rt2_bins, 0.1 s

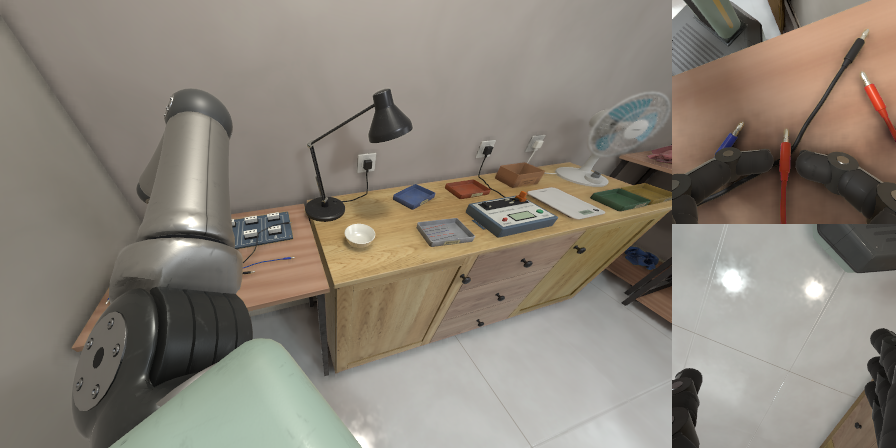R 323 -410 -5, 0 0 -100, 0 100 0, 126, tips 0 -75 145, 23 74 147, 0 74 147, -23 74 147. L 78 652 5, -33 -40 -85, -60 79 -14, 15, tips 0 18 129, 23 -103 129, 0 -15 130, -23 -103 129. Base. Head 45 38. Camera 114 62 552, 56 56 -62, 71 -71 0

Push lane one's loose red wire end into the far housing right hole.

0 128 128 128 128 128 128 0 128 128 128 128 128 128 128 128 128 128 128 128 128 128 128 128 128 128 224 128 128 128 128 128 128 128 128 128 128 128 128 128 128 128 128 128
